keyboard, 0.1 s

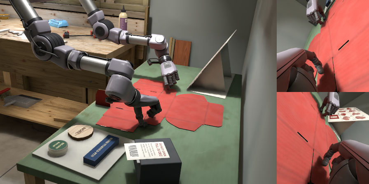R 75 510 909, 39 92 -6, 55 -18 82, 27, tips 15 18 108, 23 75 110, 5 43 74, -11 40 66, -27 38 59. L 188 509 1248, 35 92 -19, 5 18 98, 27, tips 16 -17 109, 24 -76 109, 5 -43 74, -11 -40 66, -27 -38 60. Base. Camera 515, 2 39 92, 100 -5 0

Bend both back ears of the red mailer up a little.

R> d1 w3 L> a1 s3
